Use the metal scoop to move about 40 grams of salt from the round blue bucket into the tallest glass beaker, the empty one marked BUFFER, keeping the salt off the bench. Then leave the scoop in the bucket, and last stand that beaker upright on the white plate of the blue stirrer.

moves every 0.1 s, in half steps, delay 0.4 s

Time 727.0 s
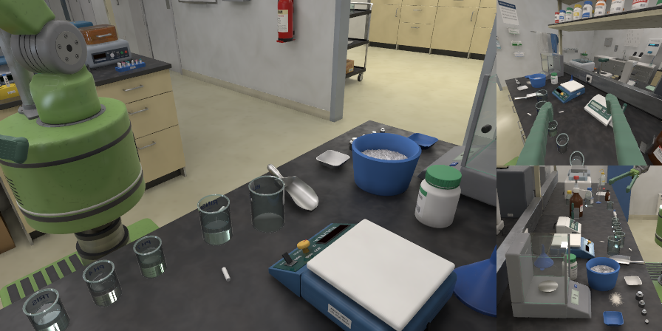C529 R407555358593536492499480402140e353452423

hold
R505504506496496505500
R512508514490488512492
R524514531482478524500
R534522544472468537488
R542524553465460544500
R543526555465458544494
R542526553466456542500
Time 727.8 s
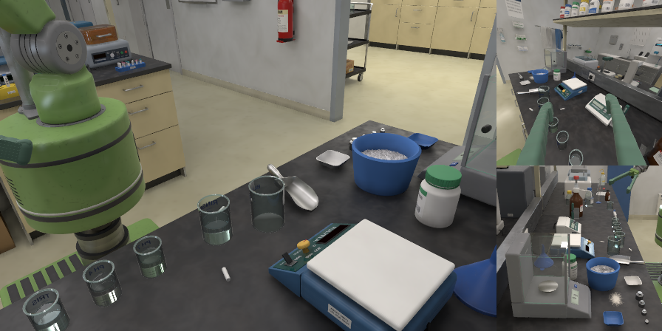C529 R409557360591541496507475403136e355451424

R540524552465452537493
R540522552465448533500
R538522552464448529494
R539522550464446527500
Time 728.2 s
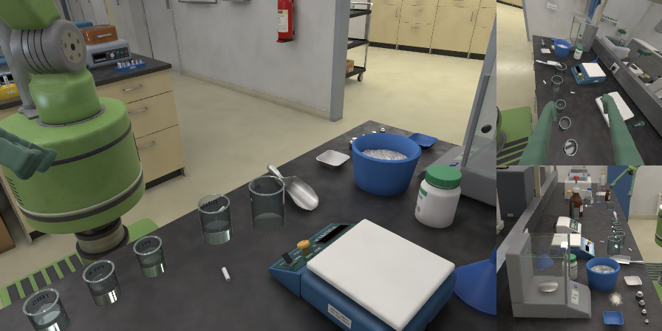C529 R419562372573568506545460420121e367442436

R540522552467444525494
R541522550468444521500
R541520550469442518493
R540520552472440516500
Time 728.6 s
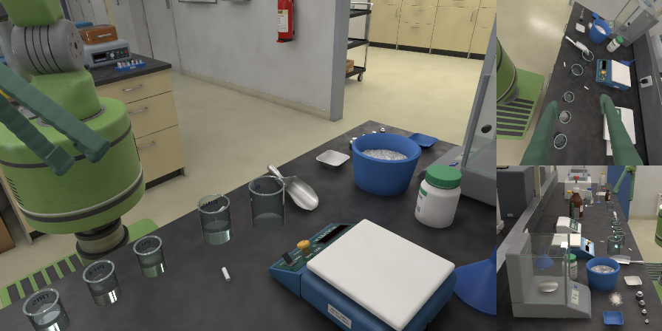C529 R428568383549586509580459457111e377437450

R541520550472438516493
R543520549474438515500
R543522551479436514494
R543522551483434514500
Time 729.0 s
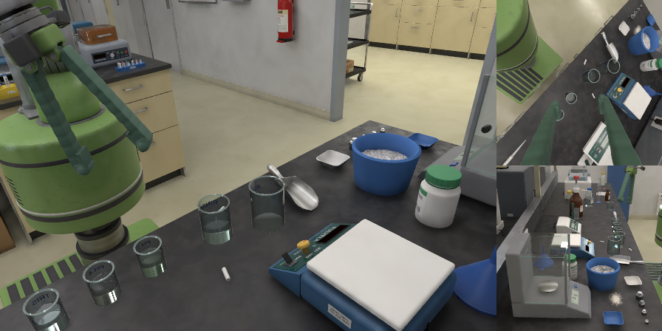C529 R437572394530595504595469507100e382435461

R543522551485434514493
R543522551485434514500
R542524553486434512493
R542524553488434513500
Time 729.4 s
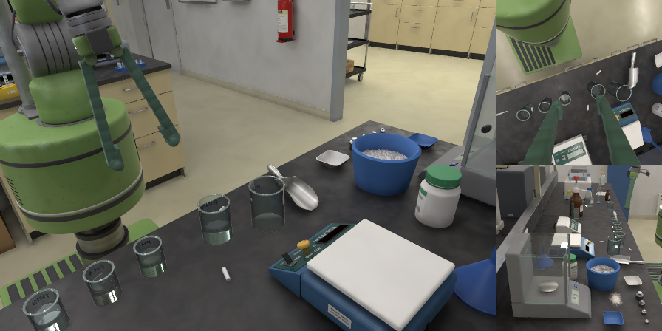C529 R447577405517598496582488556090e385434466

R543524551487434515494
R543526551489434515500
R545526552489434515493
R545526552489434515500
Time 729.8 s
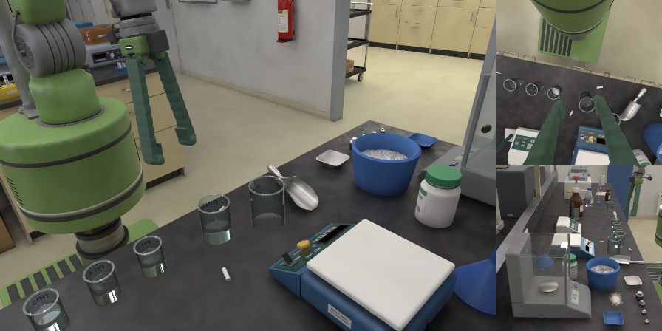C529 R456582417508599491544505590079e391435466

R545528552489432515493
R545530552487432515500
R545530552487434515495
R546530554487434515500
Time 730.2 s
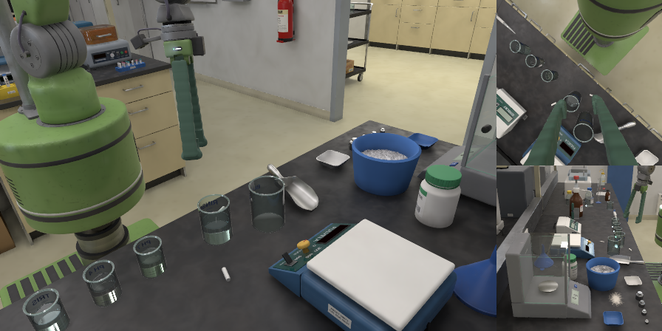C529 R466588428501599483493517598067e401437468

R548534555487434515500
R548536555485434514500
R550536555485434514500
R549536557485434514500
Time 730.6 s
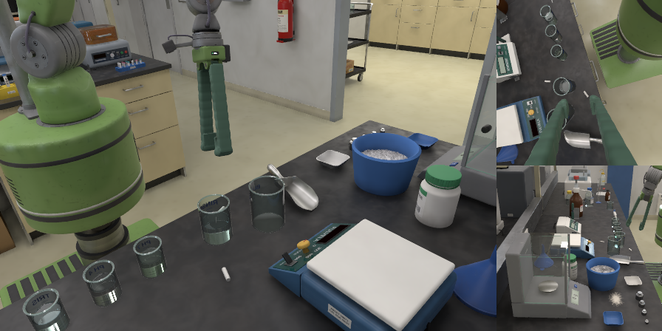C529 R476594440500596472443523579058e414440472

R550538555485436514497
R548538555485438514497
R547538552483442514500
R547538552484444512500
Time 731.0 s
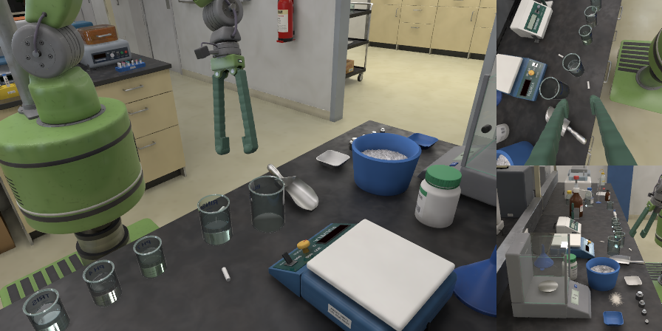C529 R487602452504592462410520538058e427446480

R545538552484446512500
R539530544486454510500
R528522532489464507500
R516514517495478503500
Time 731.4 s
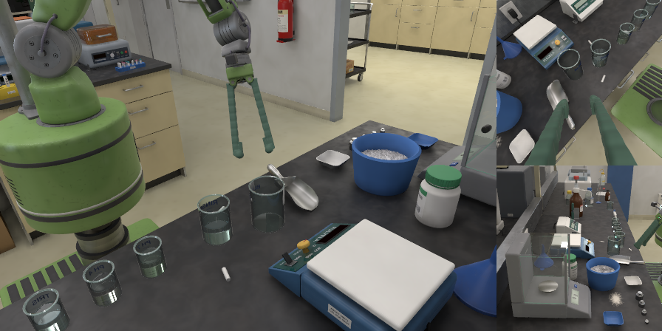C529 R498611464513588454401510491058e438454491

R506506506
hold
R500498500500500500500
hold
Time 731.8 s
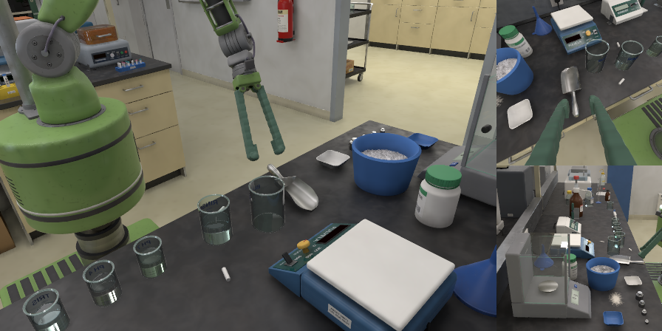C529 R506617472522584450408500460055e444462500

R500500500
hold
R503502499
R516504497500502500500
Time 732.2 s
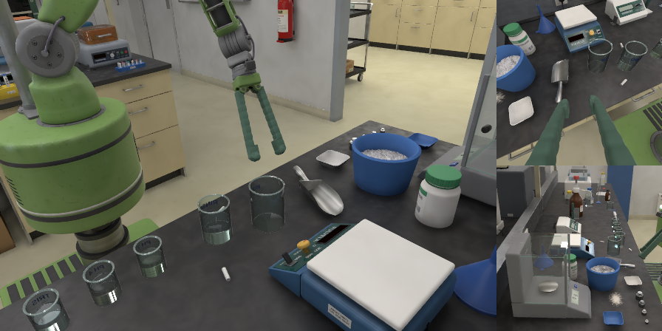C529 R506617473522584450409500458055e445462501

R535508494500504500493
R561514492500506500500
R579518489500508500491
R573516489500506500500
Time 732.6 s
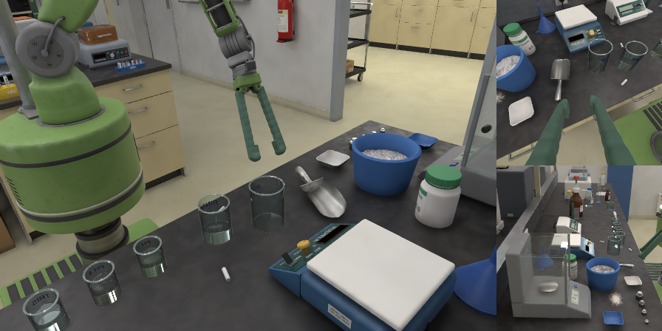C529 R507618473522584450409500459055e445463501

R553510491501504498500
R525502495
R507500498
hold
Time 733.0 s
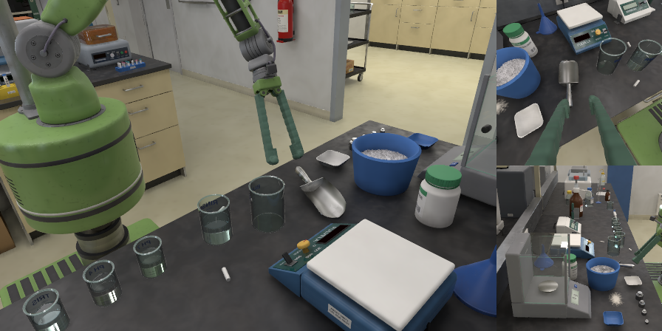C529 R521621471519584449407499464050e452470499

hold
hold
hold
hold
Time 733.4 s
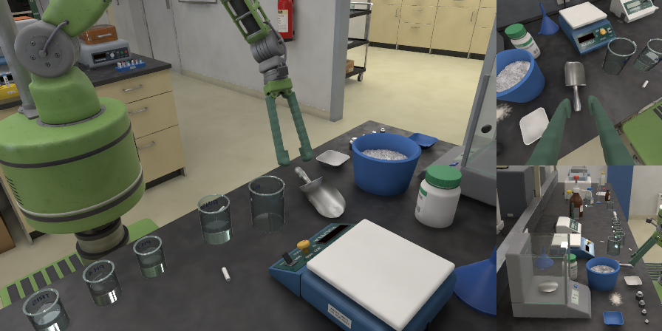C529 R525622469518584449406499465046e456474499

R505506497496500499496
R511514493494502498488
R517526486491504495500
R519534481489504495486
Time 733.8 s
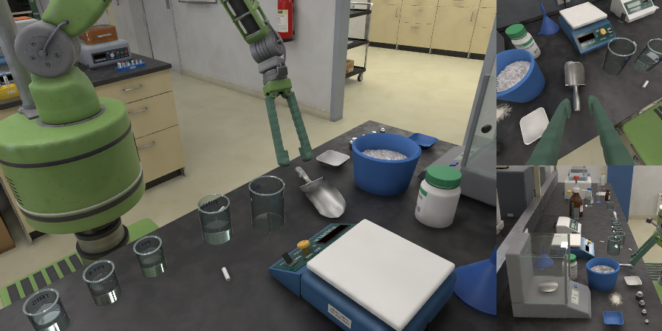C529 R525622469519584449406500465046e455474499

R514540481492504498500
R510540482494502498500
R507532485
R504522493
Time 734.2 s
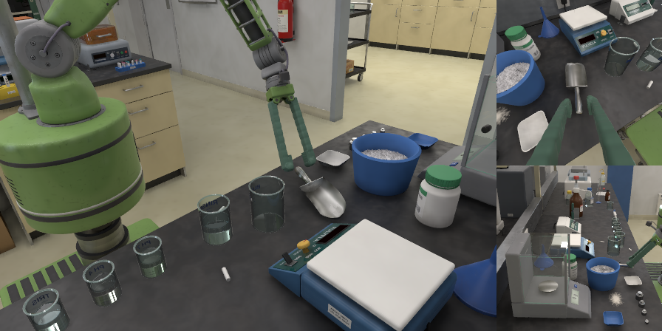C529 R528626467520581444406500467038e458478500

R501512496
R501512496502500501490
R501512496500500500490
R501512496500500500490
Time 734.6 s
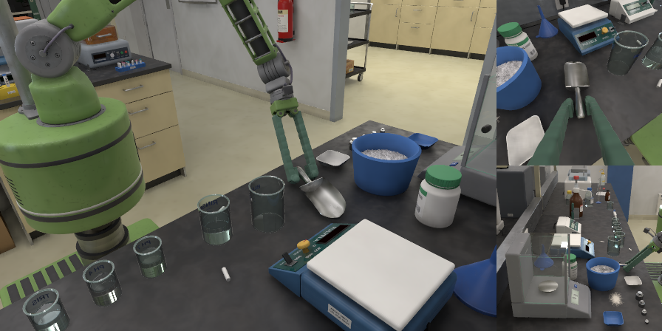C529 R530633464519579441405500468032e464486501

hold
hold
R501512496500500500473
hold
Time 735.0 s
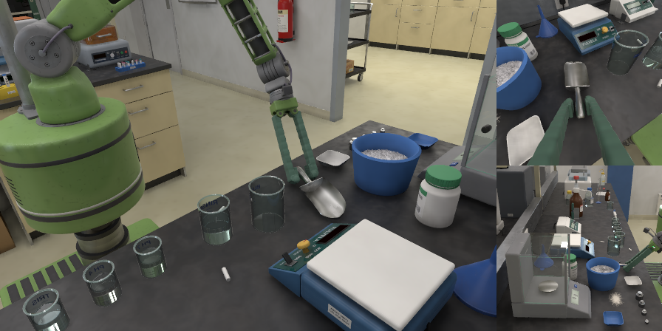C529 R530633464520579442405500468031e464486500

hold
hold
hold
hold
hold
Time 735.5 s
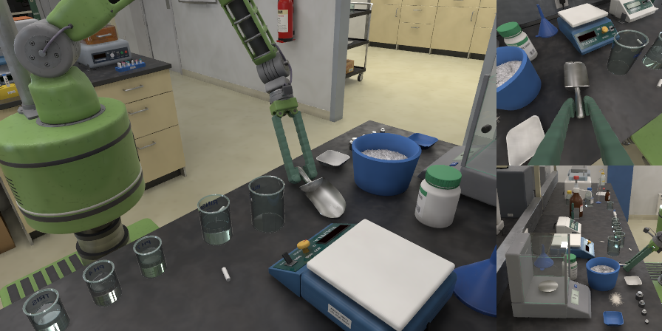C529 R530633464520579442405500468024e464486500

hold
hold
R502496501
R507474504
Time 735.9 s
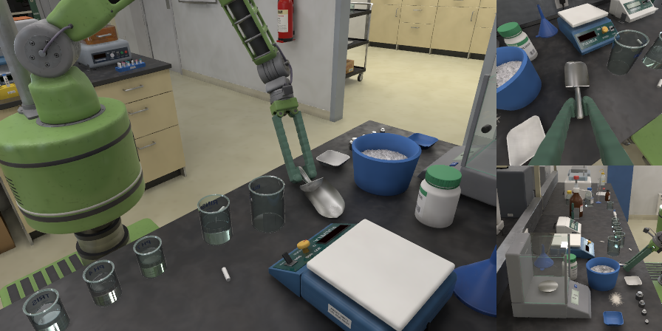C529 R530633464520579442405500468019e464486500

R511438512
R511412518
R513406519
R513410519499498502500
R510418522501494504500
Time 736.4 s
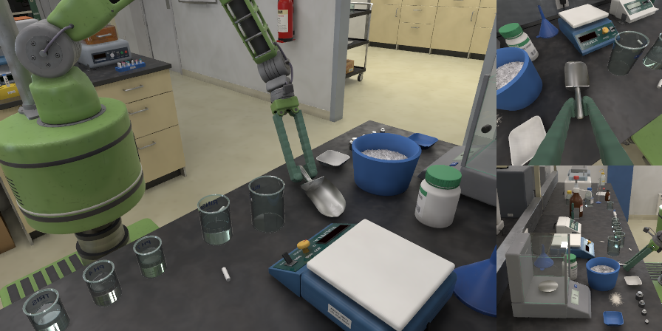C529 R531631464520579442405500468018e463485500

R505428523504488508500
R505442523507482511500
R505454525510478514500
R505460523514474515500
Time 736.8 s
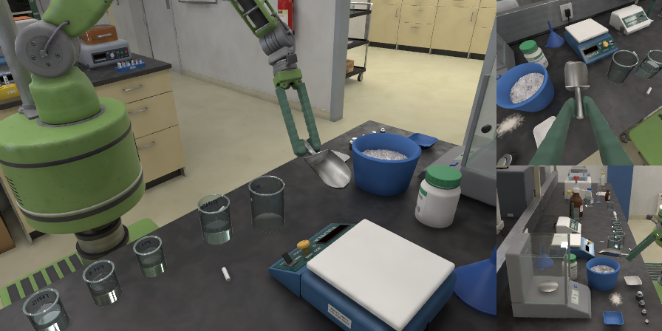C529 R534611468520580443406500467018e455473500

R508464521514472517500
R509464519514472517500
R511464518514472517500
R514464515516472516500
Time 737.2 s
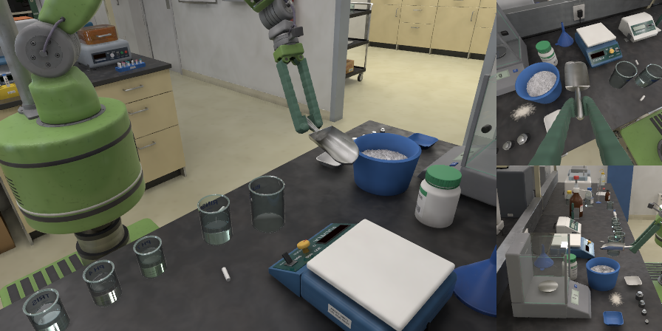C529 R535598474521584450411495455018e448464497

R517466512516472516500
R522466509514470517500
R525466508512470516500
R525468508512472514500
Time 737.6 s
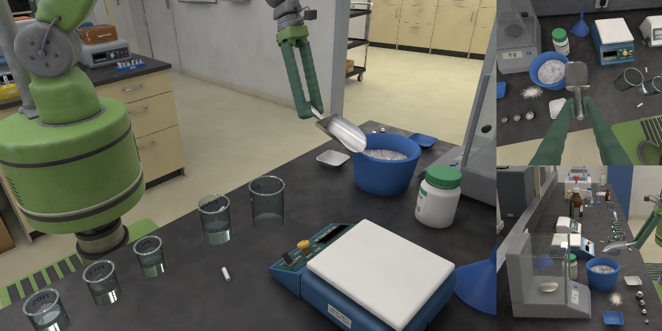C529 R537590478519592464424491436018e443459492

R524474505513476512500
R516484503508486507500
R508492500503494503500
hold
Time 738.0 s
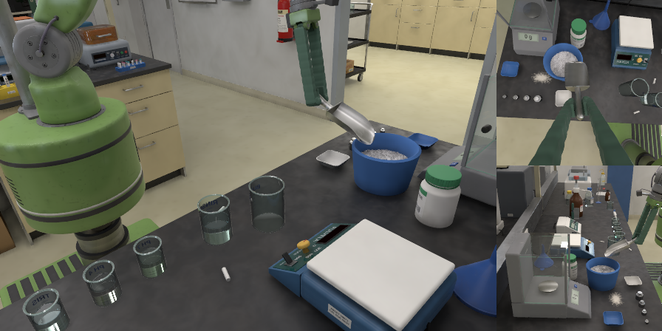C529 R541582480512597479441490420018e445460488

R502498501
R500500500499500497500
hold
hold
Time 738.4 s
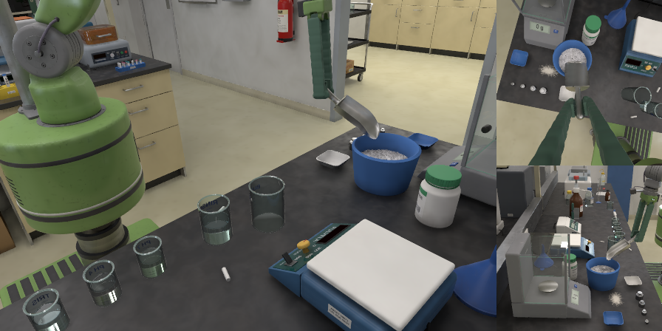C529 R545578481508599487451492413018e448463485

R508506496501498504500
R517512493503498511500
R527522487505496518500
R534528484505494523500
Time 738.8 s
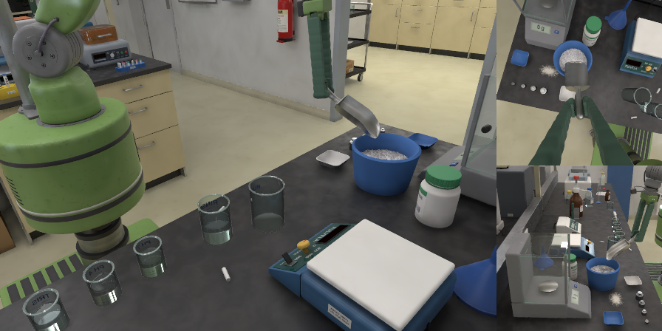C529 R545578481509599487452492413018e448463485

R539532483505494523500
R536534484503496518500
R532532485501498509500
R528528484
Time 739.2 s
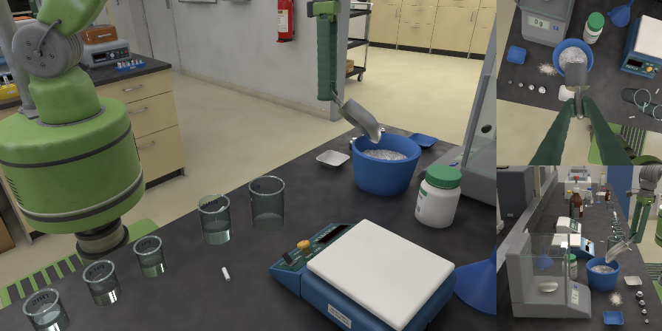C529 R548580480500599489454490412018e456471484

R526526483
R526526485499500497500
R525528487497500495500
R520528490496500492500
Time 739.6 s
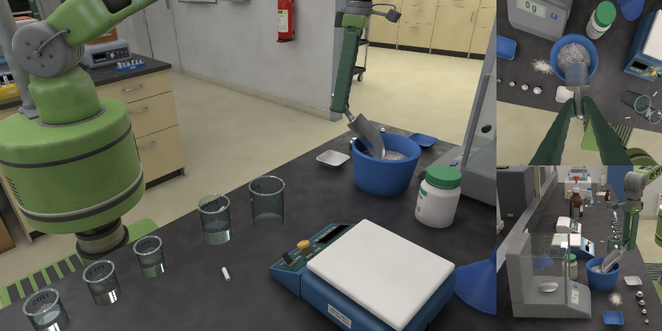C529 R556588476486599492459487410018e471497481

R512524495493500487500
R502524501490500484500
R495524503488500479500
R495524503488500479500
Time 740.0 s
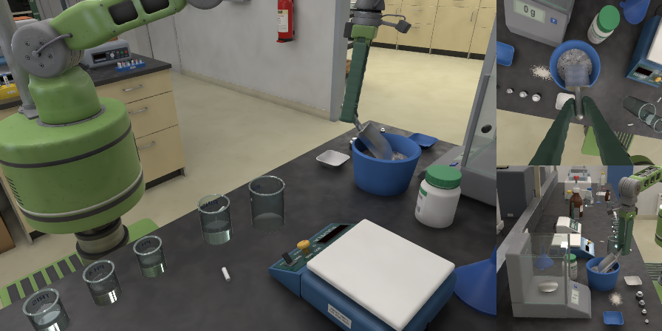C529 R561594473487599492458487410018e475508479

R495518503490500480500
R497516503489500482500
R495508503489500482500
R495502503488500484500
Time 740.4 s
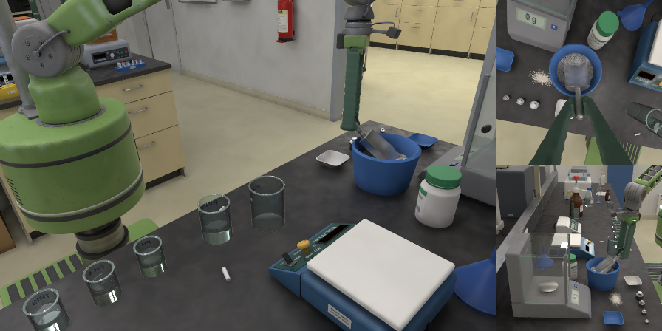C529 R562599473498599485457485411018e470494482

R492496504490500484500
R492494506492500485500
R489492507492500487500
R487492508492500487500
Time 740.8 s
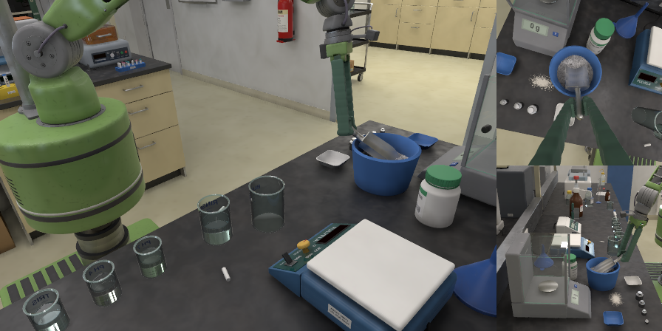C529 R560603473512596477455484412018e463482486

R485494508490502486500
R482496509488502484500
R482498509487500481500
R484502510488500479500
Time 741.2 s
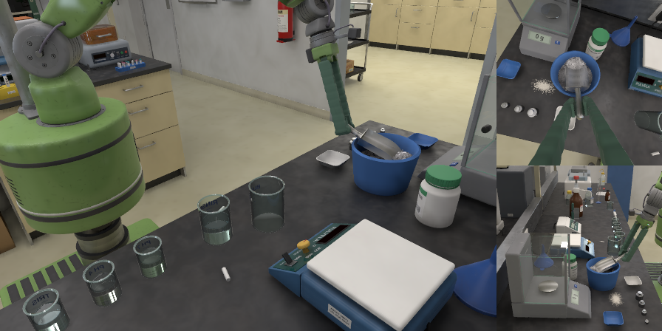C529 R559602474524592470453484413018e458474489

R485504508486500479500
R487506507484500476500
R492506506485502474500
R494506505485502474500
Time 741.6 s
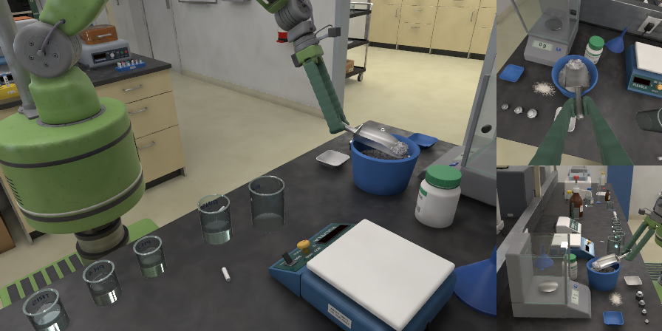C529 R555601476536585462451483415018e453469494

R497504501483500474500
R497502501483500474500
R499500502484500472500
R503498499484500472500
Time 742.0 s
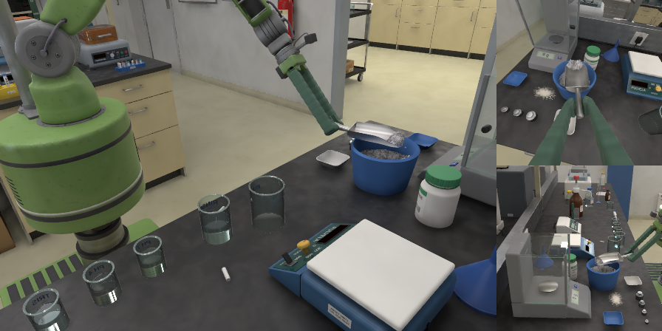C529 R552603478550573453448482417018e451469500

R507496498486500472500
R508496496485500474500
R505496497488500479500
R505496497490500484500
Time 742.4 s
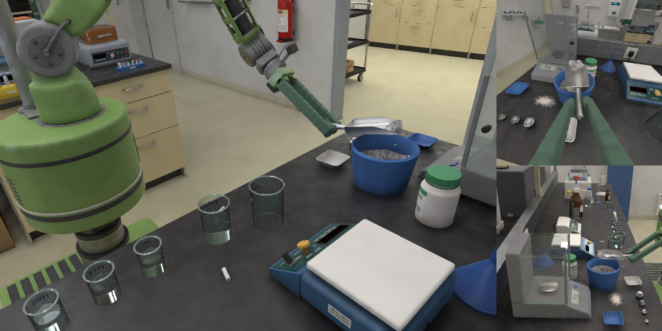C529 R552604478563556445444483419018e454475507

hold
hold
hold
hold
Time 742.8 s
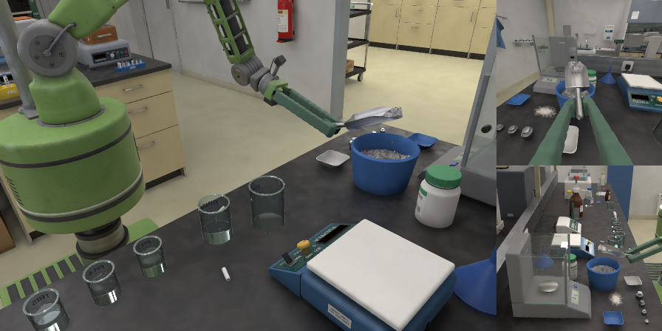C529 R553603478571537441442485420018e458484513

hold
hold
hold
hold
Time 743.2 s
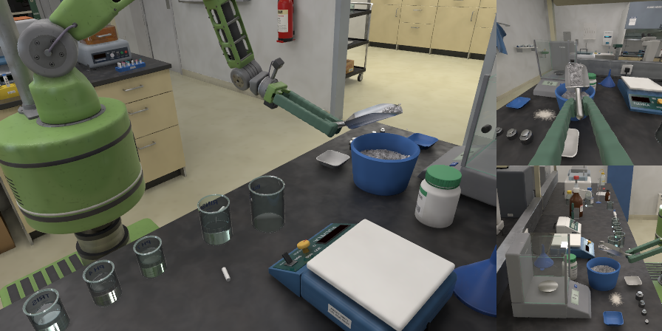C529 R554603477572534440441485421018e459486513

R500500500499500497500
hold
hold
hold
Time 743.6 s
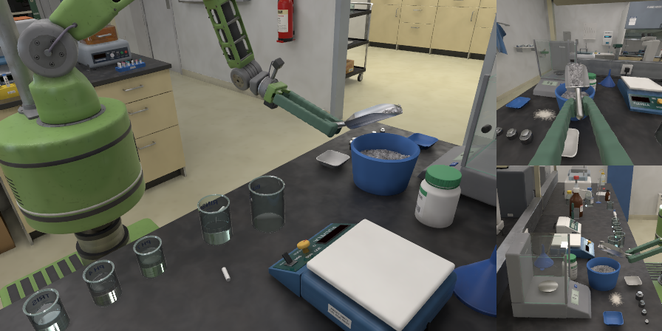C529 R554603477572534440441485421018e459486513

hold
R491496503502506501500
R479494506503512503500
R465492510507520504500
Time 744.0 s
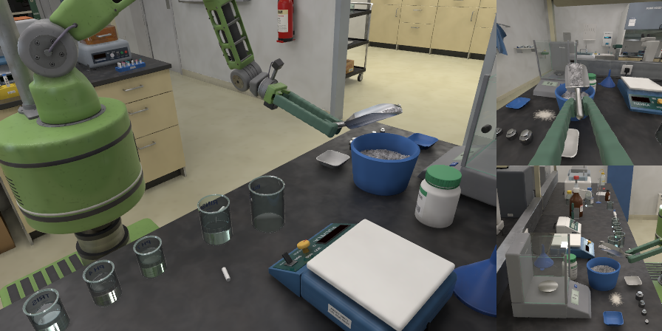C529 R554603477573533440441485421018e459486514

R457490512508528507500
R455486511510532507500
R455486509510532507500
R456490507508530507500
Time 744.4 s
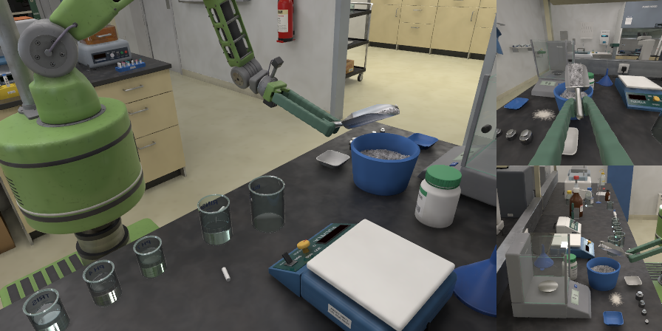C529 R551602478569535437438486423018e458485515

R458492506508532507500
R463496503509532505500
R466498500510532503500
R468500494508532502500
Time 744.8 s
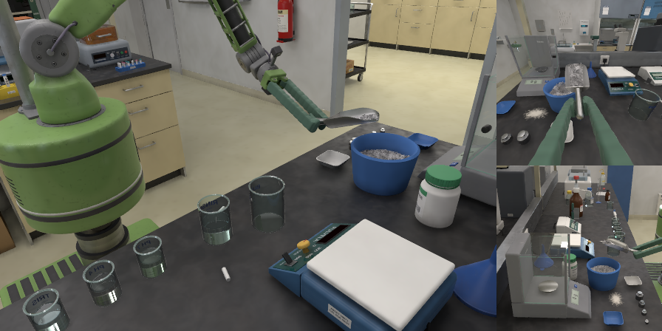C529 R542600480551544426422487438018e454481519

R469504492508532502500
R472506489508532500500
R473506485508532500500
R474504483508532502500
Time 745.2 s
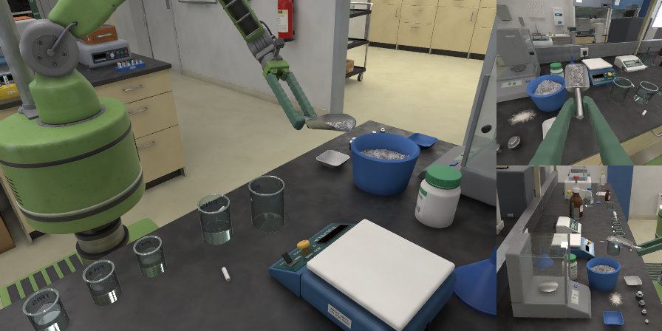C529 R533599481530552420410488458018e453481520

R472504481506532502500
R474506477506532500500
R475506473508532500500
R476504469508532502500
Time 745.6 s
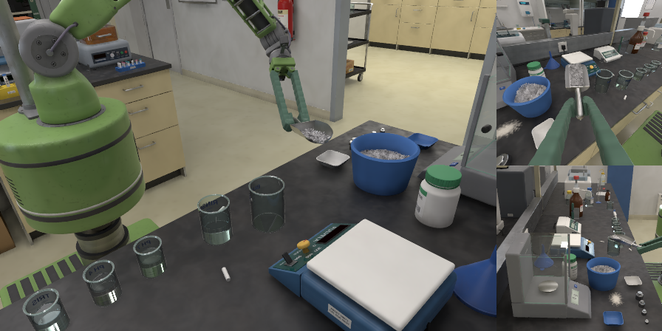C529 R526600479509558419402489482018e457485517

R475504467508532502500
R479504473506526502500
R486502479502516501500
R493502489500508500500
